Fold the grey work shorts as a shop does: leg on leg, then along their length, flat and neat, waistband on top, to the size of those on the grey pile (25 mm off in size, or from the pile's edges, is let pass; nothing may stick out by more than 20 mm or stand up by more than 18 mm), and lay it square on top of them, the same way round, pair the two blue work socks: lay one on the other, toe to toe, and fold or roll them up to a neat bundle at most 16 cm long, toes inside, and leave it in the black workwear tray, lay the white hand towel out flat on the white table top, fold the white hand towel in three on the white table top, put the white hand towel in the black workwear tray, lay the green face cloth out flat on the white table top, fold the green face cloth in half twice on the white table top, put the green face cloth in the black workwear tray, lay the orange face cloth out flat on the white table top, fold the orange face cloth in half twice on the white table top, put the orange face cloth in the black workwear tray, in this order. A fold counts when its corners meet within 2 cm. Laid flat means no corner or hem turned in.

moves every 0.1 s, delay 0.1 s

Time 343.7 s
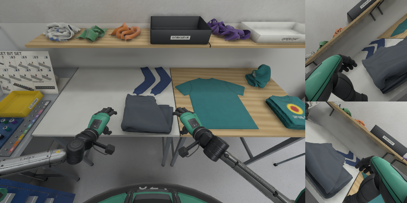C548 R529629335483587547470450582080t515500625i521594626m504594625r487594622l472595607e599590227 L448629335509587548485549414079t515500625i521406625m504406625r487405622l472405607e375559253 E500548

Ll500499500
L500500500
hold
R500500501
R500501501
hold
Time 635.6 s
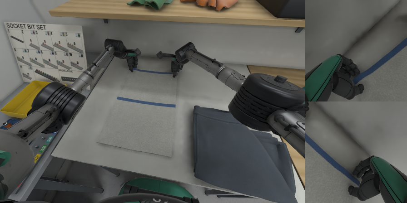C552 R526616397500600502503498600030t515524625i521569625m504569625r488570622l472572609e553552293 L466616410501600502470502405030t515475624i521430625m504430625r488430622l472428609e433567305 E510545

R500502500 L500502500
R500503500 L500503500
R500504500 L500503500
L500504500
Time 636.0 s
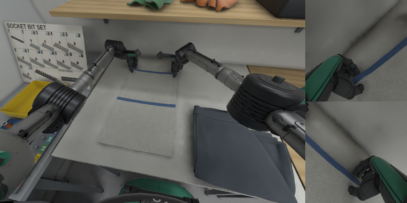C552 R527617398500600502504498600030t515524625i521569625m504569625r488570622l472572609e552552293 L466617410501600502470502405030t515475624i521430625m504430625r488430622l472428609e434567305 E510545

Rt500499500 L500504500t500501500
L500504500
R500504500 Lt500502500
Rt500498500
hold
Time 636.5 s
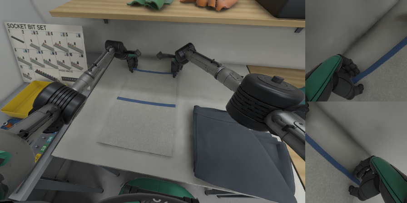C552 R526617398500600502503498600029t515525624i521569625m504569625r488570622l472572609e551552293 L466618410501600502470502405029t515475624i521430625m504430625r488430622l472428609e434567306 E510545

Lt500502501
hold
Rt500501500i500498500m500497500r500497500l500497500 Lt500500501i500503500m500502500r500503500l500503500
Rt501503500m500499500r500494500l500493500 Lt500496500m500501500r500506500l500505500
Rt501510498i499494499m500497499 L499505500t501484496i500509498m500505499r500506500l500506500
R501504501t501500500i500499500m500499500r500499500l500498500 Lt503474491i499514496m500507498r500505500
Rt501506499i500496499m500497500r500497500l500497500 Lt502480493i500511497r500504500l500503500
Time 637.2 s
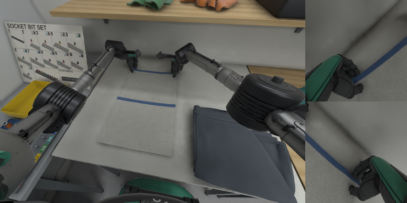C552 R526617398500600502504498600024t515527624i521566625m504567625r488565622l472567609e552552293 L466618410501600502470502405023t515471624i521434625m504432625r488435622l472433609e434567306 E510545

R500504501t501510497i500494498m500496499r500497500l500497500 Lt501494498i500504499l500503500
L500502501t500503502i500501501m500501501r500503500l500503500
Rt501506499i500497500r500497500l500498500 L500503501t499505503i500500501m500500501l500503500
Rt500499501i500501501l500498500 Lt499506503i500499501r500502500
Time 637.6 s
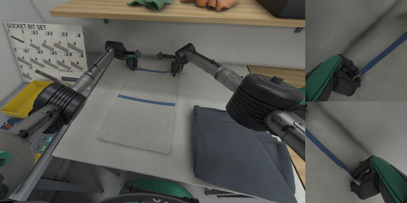C552 R526617397500600502503498600010t516537621i521560623m504563624r488562622l472563609e551552293 L466618410501600502470502405003t517458620i521441624m504438624r488439622l472437609e434568306 E510545

Rt499495502i500502501m500500501 L500504500t499506503r500503500l500503500
R500503501r500498500l500498500 L500505499t499507502
R500504501t499494502 Lt499507502
Lt499508503m500500501
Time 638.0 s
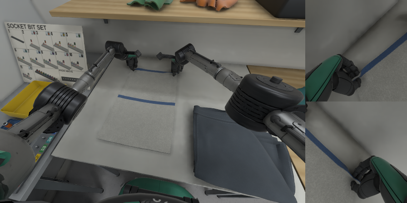C552 R526618398500600502503498600010t516537622i521561624m504563625r488559622l472561609e551552293 L466618410501600503470503405005t516459621i521440625m504438624r488442622l472440609e434567306 E510545

Rt500494502l500499500 Li500499501
Rt500495502
Rt500499501i500498500m500499500 Lt500508502i500499500r500499500l500499500
Rt500502500i500496499m500498499 Lt500507502i500501500m500502500r500497500l500496500
Rt501511497i500492498m500495499r500499500 Lt500503501i500503499r500502500l500501500
Rt502520492i499488496m500493498l500499500 Lt500499500i500505499m500502499
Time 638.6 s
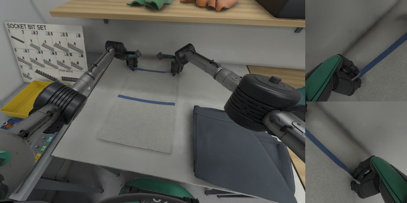C552 R526617398500600502503498600008t515538622i521560624m504562625r488558622l472560609e550552293 L466618411501600503470503405007t515460622i521439625m504438625r488442622l472440609e434568306 E510545

Rt502517493r500498500 L499505500t501496500i500505499m500502499
Rt503520491i499487495m500493497r500498500l500498500 Lt501494499i500505499m500502499
Rt504523489i500485494m501493497r500498500l500498500 Lt502486494i499510496m500505498l501501500
R501505501t504525487i500483493m501492497r500498500l500498500 Lt503477489i499515494m501508497r500501500l501502500
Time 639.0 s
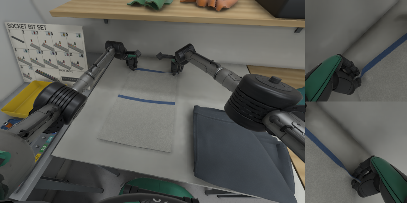C551 R526618398500600502503498600002t515542621i520558624m504558624r488556622l472558609e551553293 L466618410501600503470503405002t516458622i521442625m504440625r488444622l472442609e434568306 E510545

Rt504527486i499482493m501491497 Lt503473485i499518492m501509496
R501504500i498481492r500498500l500498500 Lt503472485
Rt504528485i499480492m500490496 Li499519492m500508497r500501500l500501500
Rm500490496r500498500l501498500 L500505500t503472484i498520492m500508497
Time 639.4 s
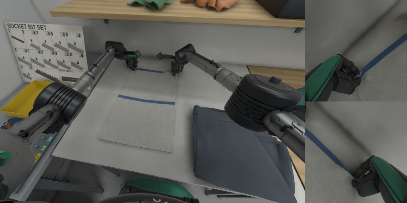C552 R526618398500600502503498600001t514542621i518558624m504558624r488554622l472556609e551553293 L466618410501600503470503405000t517456621i522442625m504442624r488445622l473443609e434568306 E510545

Ri501479492 Lt503472484m500509496r500502500l500502500
R500505500t503529484m501489496r500498500l500498500 Li498520491
Rt502530484 Lm501510496
Ri497479491 Lt507472484m502510496r500501500
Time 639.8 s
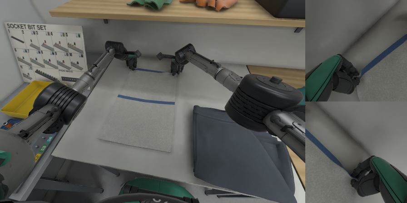C552 R526617398500600503503497600000t517542622i523557625m504556624r488552622l472554609e551553293 L466618410501600503470503405000t514455621i519443625m503442624r488447622l473445609e434568306 E510545

Rm500490495r500499500l500499500 Li500521491l500501500
Rt504531483i499477490 Lt505472484r500501500
Lm501510496
Lt507471484
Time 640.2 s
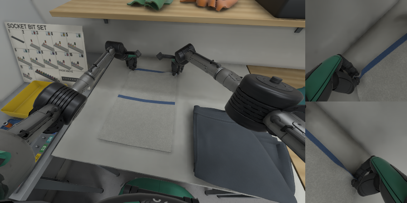C551 R526617398500600503503497600000t516542622i518558625m504555624r488551622l472553609e551553293 L466618410501600503469503405000t512455621i517444625m504442625r488448622l473446609e434568306 E510545

Rm501490496r500499500l500499500 Lm501511495
R500505500 L499505500r500501500
R500500498501500500500 L498500498500500500500i503521491l500501500
R499495495503500500500 L498493495502500500500
R500490493504501500500m500490495 L498487493503500499500
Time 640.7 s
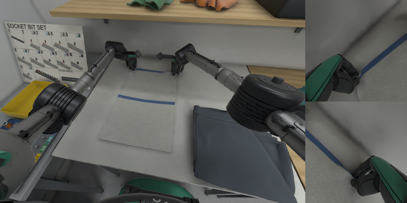C552 R526617397500600503503497600000t517542622i520558626m505555625r488550622l472552609e554553293 L466618410501600503469503405000t512455621i517443625m504442625r488449622l473446609e433568305 E510545

R500485491504501500500 L499483492503501499500
R498482488503500500500t503532483 L498482489503501499500
R497481485 L497481485
R498481484501500500500i500476489r500499500 L497480483501500499500
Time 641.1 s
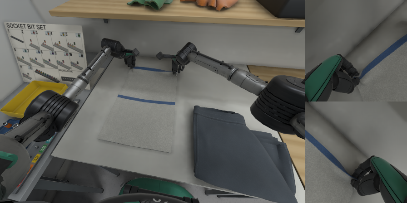C552 R526611394500600509504491599000t517542622i520558626m504554625r488550622l472552609e566552291 L465611406502600508469508405000t512455622i517443625m504442625r488449622l473447609e426572301 E510545

R498480484501500500500t503532482m501490495l500499500 L497480484501500499500
R497480484501500500500i500475489 L497480483501500500500
R497480484e516490496 L497480483
R497483483499500500500m501489495 L497483483499500500500
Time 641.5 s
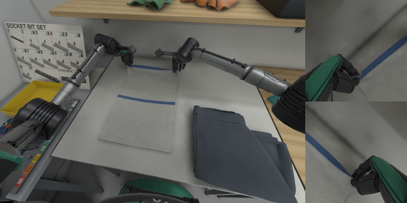C552 R525603387500599512504488599000t517543623i519559626m504554625r488549622l472551609e576550289 L464603399503599510469511406000t512455621i517443625m504442625r488449622l473447609e419575296 E510545

R497487483497499500500 L497487483497500500500
R497490483495499500500 L497489483496500501500t507471483
R497490483495500500500i500474489r500499500 L497489483495500501500
R496489482495500500500 L497490482495500501500
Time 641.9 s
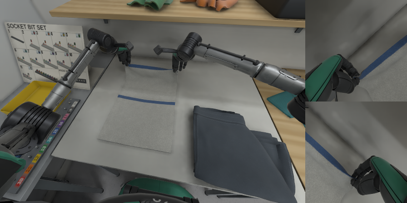C552 R523597380500600509504491600000t517543623i520558626m504554625r488549622l472551609e581547288 L462596392502600508469508405000t512455621i517443625m504442625r488449622l473447609e414575294 E510545

R496489482495500500500l500499500 L497489482496500501500
R497489482496500500500t503533481 L497489482496500501500
R497490482496500500500 L497490482495500502500
R496496480494500500500 L497496481494500502500
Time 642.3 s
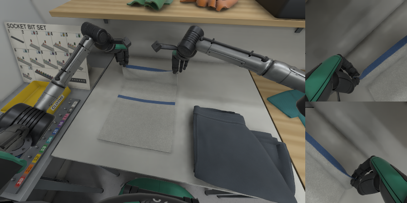C552 R522592371500600503504497600000t517542623i520558626m504554625r488548622l472550609e584546287 L461592384501600502469502405000t512455621i517443625m504442625r488449622l473447609e411574293 E510545

R496503479492500500500e503497499 L496503479493500502500
R495507477492500500500e503498499 L495507477493500502500
R495507477492500500500t503534481 L495507476492501503500
R495508476492500501500 L495507476492501503500
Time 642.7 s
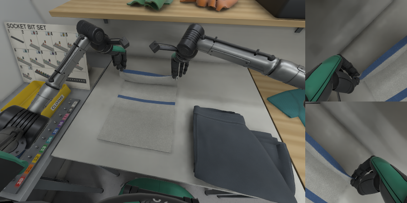C552 R520592362500600493504507600000t517542623i520558626m504553625r488548622l472550609e586545286 L459592374498600493469492405000t512455622i517444625m504442625r488449622l473447609e408574290 E510545

R495508477492500501500 L495508477492500502500
R496511480493500500500m500489495 L496511480493500502500
R496515483494500500500 L497514482495500502500
R496517483494500500500 L497516484495500502500
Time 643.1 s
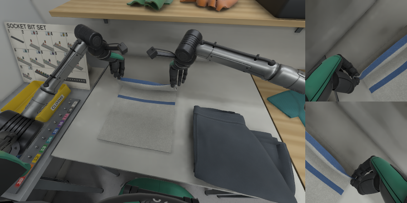C552 R518596352499598482504518598000t517542623i520557626m504553625r488548622l472550609e587547285 L457596364494598482469481407000t512455622i517444625m504442625r488449622l473447609e405575287 E510545

R497517483495500500500i500474488r500499500l501499500 L497517484495500501500
R497517484495500500500 L497517484495500501500
R497517484495500500500 L497516483496500502500
R496516484495500500500 L496517483495500502500
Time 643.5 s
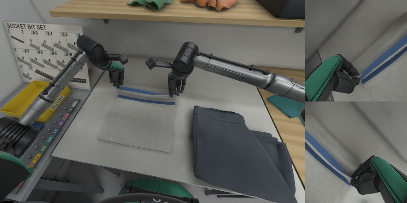C552 R516604344499597475504525597000t517542623i520557626m502551625r488548622l473549609e587550284 L456603357492597475470474408000t512455622i517444625m504442625r488449622l473447609e402577283 E510545

R497516484496500500500e501504498 L497516484495500501500
R498510490497500500500 L498510490m501511495
hold
R500500499
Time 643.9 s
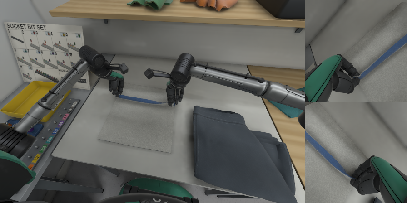C552 R515610338499595469504531595000t517542623i520557626m502551624r488547622l473549609e587552283 L454610350490595470470468410000t512455622i517444625m504443625r488449622l473447609e400579279 E510545

hold
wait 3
L500501500
hold
hold
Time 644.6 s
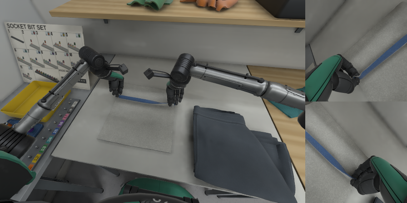C552 R515610338499595469504531595000t517542623i520557626m502551624r488547622l473549609e587552283 L454610350490595470470468410000t512455622i517444625m504443625r488449622l473447609e400579279 E510545

hold
Le494492503
Le486480506
L500499500e482473508
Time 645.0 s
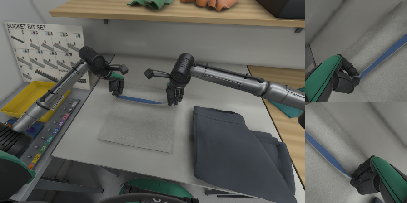C552 R515610338499595469504531595000t517542623i520557626m502551624r488547622l473549609e587552283 L454610350490595470470468410000t512455622i517444625m504443625r488449622l473447609e399577280 E510545

L500499499500500500500e483471508
L500500499e485472507
Lt508470483e488473507
Le490474506
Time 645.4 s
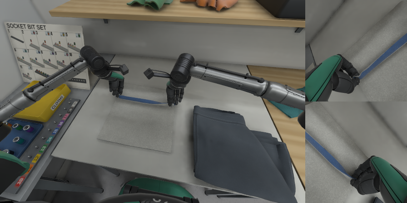C552 R515610338499595469504531595000t517542623i520557626m502551624r488547622l473549609e587552283 L454610350490595470470468410000t512455622i517444625m504443625r488449622l473447609e392565283 E510545

Le492475506
Le494477505
Le495478505
Le496478505
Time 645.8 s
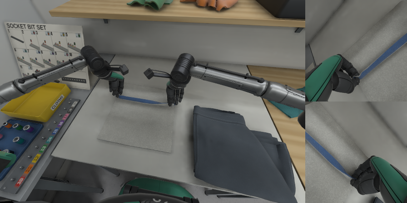C552 R515610338499595469504531595000t517542623i520557626m502551624r488547622l473549609e587552283 L454610350490595470471468410000t512455622i517444625m504443625r488449622l473447609e389555285 E510545

L499500500e497480504
Le499487503
hold
hold
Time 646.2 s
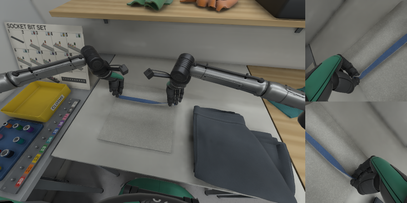C552 R515610338499595469504531595000t517542623i520557626m502551624r488547622l473549609e587552283 L454610350490595470470468410000t512455622i517444625m504443625r488449622l473447609e387547287 E510545

hold
R500500498506500500500 L499500497505500499500
R500500496512500500500 L499500495511500497500
R500500494513500500500 L499500494513500495500
R499500494513499500500 L499500495513500495500
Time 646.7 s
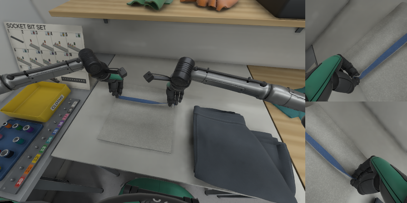C552 R515611338499597477504523597000t517542623i520557626m502551625r488547622l473549609e589553281 L454610349492597477470476408000t512455622i517444625m504443625r488449622l473447609e385546284 E510545

R500500495513500500500 L499501495513500496500
R500501495513500500500 L499501495513500496500
R500501495513500499500 L499501495512500496500
R499501495514500499500 L499501495512500496500i502522490
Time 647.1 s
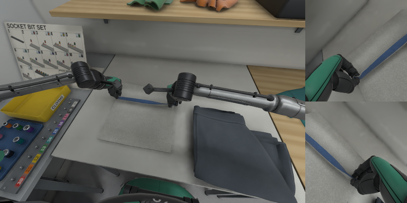C552 R515611336499600497504503600000t518542623i520558627m502551625r488547622l473549609e593555278 L454611348499600497469497405000t512455622i517444625m504442625r488449622l473447609e379545276 E510545

R499502495514500500500 L499502495513500495500
R500503494513500500500e504504495 L498503494513500495500
R500504494513500500500 L498504494512500496500t505471483m501510495r500501500l500501500
R500504495513500499500 L499504495512500496500
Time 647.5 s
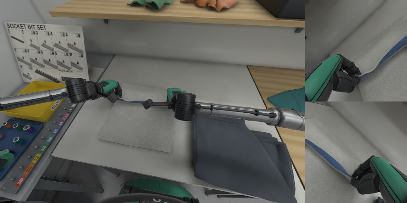C552 R515612335500598517504483598000t518543623i520558627m502551625r488547622l473549609e595557276 L453612347505599516470517406000t516454622i523444626m504445625r488449622l473447609e376543270 E510545

R500504495513500499500 L499504495513500496500
R500504495513500500500 L498504495513500496500
R499504494513500500500 L499503495513500496500
R499504495512500500500t503533481 L499503496512500496500
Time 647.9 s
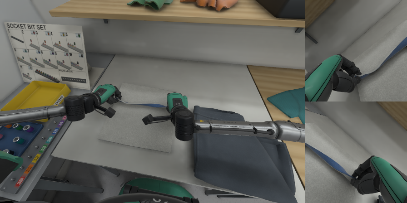C552 R515613334501593537503463593000t518543623i520558627m502551625r488547622l473549609e596561273 L453613345511593534471536411000t516453622i524444626m504445625r488450622l473448609e374542265 E510545

R500503497508500500500 L499502497507500497500
L500501499503500499500
hold
hold
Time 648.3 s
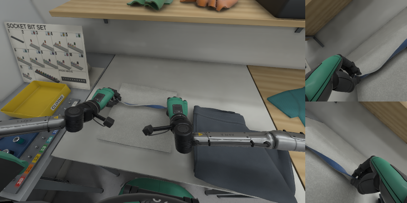C552 R515614333501588547503453588000t518543623i520559627m502551625r488547622l473549609e596564272 L453614344514588544473547416000t516453622i524444626m504445625r488450622l473448609e374543264 E510545

hold
R500499501t502530483i500475489m502492495r500501500l499501500 L500498501t504475485i496520491m500509496r500499500l500499500
R500498501t500517493i500483494m502497498r500504500l499504500 L500498502t501488494i497511495m500504498r500496500l500496500
R500498502t498497500i501497498m502506500r499514501l499510500 L500498502t500507501i498500499m500497500r500492500l500493500
